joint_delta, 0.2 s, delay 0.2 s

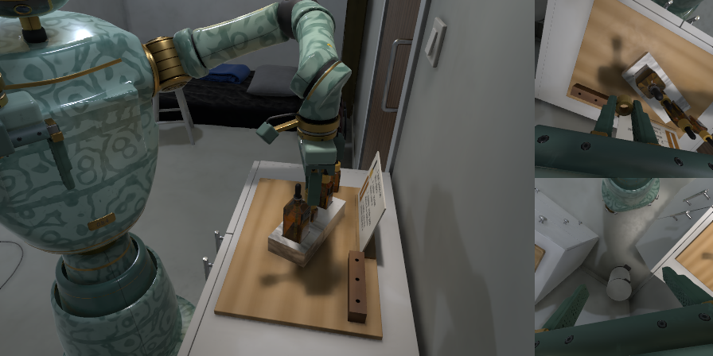R joints 137 37 -94 115 -95 115 -140, 390 -132 314, 0 0 -100, 0 100 0, 110. L joints 132 47 -120 98 138 -97 124, 523 276 197, 1 0 -100, -78 63 -1, 23. Torso joints 255. Base. Camera 881 -142 600, -62 54 -56, 66 76 0

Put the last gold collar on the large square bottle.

R500500499499499500499500 L566576472608515472582477 B500500500
